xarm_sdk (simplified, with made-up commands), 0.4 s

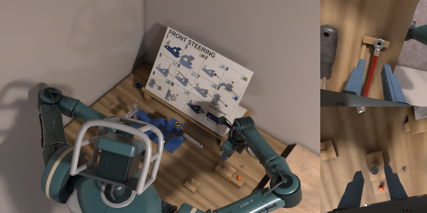R 497 -190 134, 4 17 -98, 98 -20 0, 35. L 314 147 57, 1 -1 -100, -98 21 -1, 28. Base. Camera -497 -378 1533, 59 28 -76, 46 -89 2
right.set_servo_cartesian([496.6, -190.4, 133.7, 179.9, -10.0, 78.2])
right.set_gripper_position(274)
left.set_servo_cartesian([314.0, 147.2, 56.8, -179.4, -0.3, -101.9])
left.set_gripper_position(215)
base.move(0.0, 0.0, 0.0)

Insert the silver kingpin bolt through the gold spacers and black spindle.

right.set_servo_cartesian([496.8, -190.4, 133.0, 180.0, -9.9, 78.2])
left.set_servo_cartesian([311.7, 148.8, 50.8, -179.4, -0.3, -101.9])
base.move(0.0, -0.1, 0.0)
